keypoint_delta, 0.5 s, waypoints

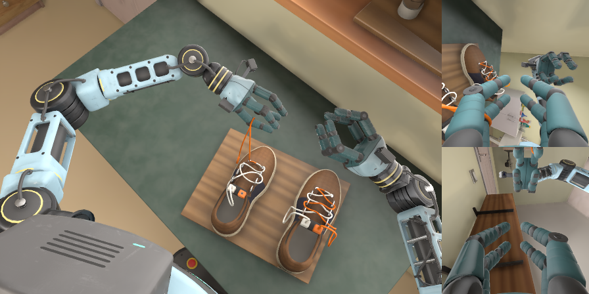R 178 623 305, -72 -37 58, -63 0 -78, 15, tips 18 -16 131, 19 16 131, -19 16 131, -19 -16 131. L 77 708 356, 80 35 -50, 31 -94 -17, 15, tips 18 16 132, 19 -16 131, -19 -16 131, -19 16 131. Base. Camera 1025, -6 92 38, 100 6 0

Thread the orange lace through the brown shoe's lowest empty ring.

R500500500503500503498500496t500500500i500500500m500500500r500500500 L508411496502509508504500507t500500500i500500500m500500499r500500500 B500500500
